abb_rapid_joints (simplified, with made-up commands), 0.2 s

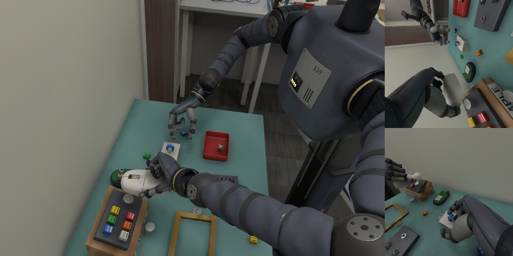R joints -5 59 -31 130 19 -32 86, 411 -146 89, 12 69 -71, 99 -13 5, 24, tips 14 20 124, 15 74 125, 6 43 74, -10 40 66, -21 39 60. L joints 92 45 -120 107 56 -1 -39, 558 65 153, 75 -27 -60, 33 94 0, 45, tips 16 -4 125, 15 -85 125, 6 -45 62, -10 -43 56, -22 -42 51. Torso joints 816. Camera 604 555 797, -23 -70 -68, -97 25 6
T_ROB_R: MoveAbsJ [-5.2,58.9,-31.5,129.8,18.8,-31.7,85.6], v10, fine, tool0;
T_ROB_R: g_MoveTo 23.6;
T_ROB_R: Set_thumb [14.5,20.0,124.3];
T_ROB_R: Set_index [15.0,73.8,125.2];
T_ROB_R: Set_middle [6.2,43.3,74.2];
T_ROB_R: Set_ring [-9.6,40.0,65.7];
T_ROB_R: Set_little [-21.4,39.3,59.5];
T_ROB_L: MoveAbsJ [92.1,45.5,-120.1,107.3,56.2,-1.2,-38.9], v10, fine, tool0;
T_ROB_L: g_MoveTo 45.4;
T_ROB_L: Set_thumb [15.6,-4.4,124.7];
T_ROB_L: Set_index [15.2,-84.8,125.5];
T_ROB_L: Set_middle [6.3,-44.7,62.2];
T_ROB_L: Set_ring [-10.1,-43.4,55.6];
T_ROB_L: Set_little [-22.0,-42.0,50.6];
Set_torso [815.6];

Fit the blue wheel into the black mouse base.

T_ROB_R: MoveAbsJ [-7.2,52.1,-27.7,128.5,14.3,-36.0,89.7], v150, fine, tool0;
T_ROB_R: g_MoveTo 23.7;
T_ROB_R: Set_thumb [14.6,19.7,124.3];
T_ROB_R: Set_index [14.9,73.5,125.2];
T_ROB_R: Set_middle [6.1,43.4,74.6];
T_ROB_R: Set_ring [-9.7,40.0,65.6];
T_ROB_R: Set_little [-21.6,39.4,59.5];
T_ROB_L: g_MoveTo 30.1;
T_ROB_L: Set_thumb [16.7,-20.4,124.6];
T_ROB_L: Set_index [16.3,-69.0,124.5];
T_ROB_L: Set_middle [6.3,-44.8,62.2];
T_ROB_L: Set_ring [-10.2,-43.7,55.4];
T_ROB_L: Set_little [-21.6,-42.0,50.7];
